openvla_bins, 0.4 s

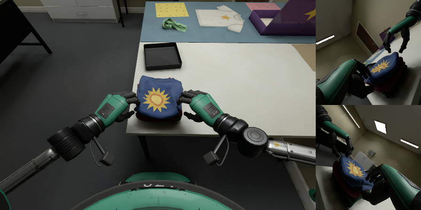R 93 11 480, -35 2 94, -47 -87 -15, 32, tips 15 24 124, 21 70 126, 4 70 125, -13 70 122, -28 72 109. L -86 11 479, 35 2 94, -46 87 16, 23, tips 15 -28 124, 21 -67 125, 4 -67 125, -12 -62 121, -28 -64 109. Base. Head 0 51. Camera 1298, 0 -54 -84

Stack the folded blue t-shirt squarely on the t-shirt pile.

150 122 126 123 127 122 83 128 128 128 128 128 128 128 128 128 128 128 128 128 128 128 106 122 126 123 127 133 83 128 132 128 128 126 128 128 125 128 128 122 128 128 122 128 128 128 128 128 128
